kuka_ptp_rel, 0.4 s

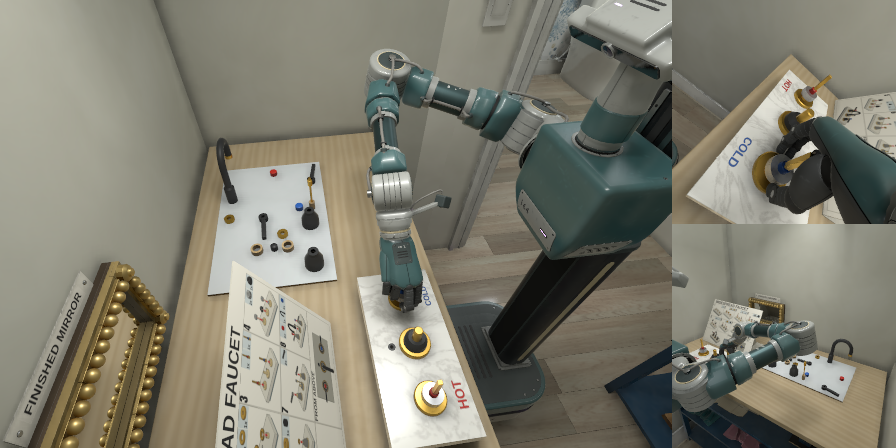R joints 104 30 -107 116 105 -40 -14, 393 89 81, 1 -1 -100, -6 100 -1, 40, tips 15 19 125, 23 74 125, 6 74 125, -10 41 65, -22 39 60. Torso joints 583. Base. Camera 566 456 717, -7 -67 -74, -99 12 -2

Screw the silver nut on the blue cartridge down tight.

PTP_REL {A1 -11.90, A2 -8.46, A3 13.84, A4 -16.58, A5 15.42, A6 -30.34, A7 -47.00}
GRIP(39.5)
SET_ring({ring_x 0.0, ring_y -1.0, ring_z 0.6})
SET_torso({t1 -0.9})
